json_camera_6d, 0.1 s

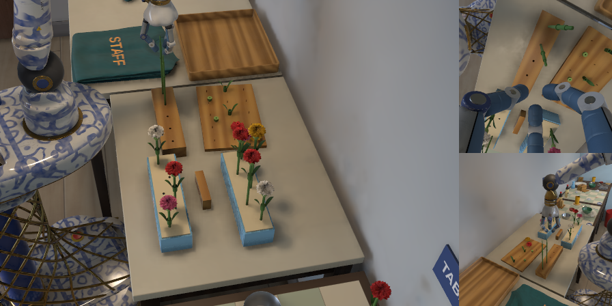R -188 -297 1590, -4 70 71, 99 -5 11, 20, tips 0 -18 146, 16 9 146, -15 9 146. Base. Camera 1225, 4 -70 -72
{"arm": {"position": [-0.188, -0.297, 1.590], "rotation": [-0.107, -0.712, 0.694, 0.993, -0.047, 0.105], "gripper": 0.020, "thumb": [0.000, -0.018, 0.146], "index": [0.016, 0.009, 0.146], "middle": [-0.015, 0.009, 0.146]}, "base": [0.000, 0.000, 0.000]}

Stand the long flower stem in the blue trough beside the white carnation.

{"arm": {"position": [-0.192, -0.310, 1.615], "rotation": [-0.115, -0.718, 0.687, 0.992, -0.053, 0.110], "gripper": 0.020, "thumb": [0.000, -0.018, 0.146], "index": [0.016, 0.009, 0.146], "middle": [-0.015, 0.009, 0.146]}, "base": [0.000, 0.000, 0.000]}
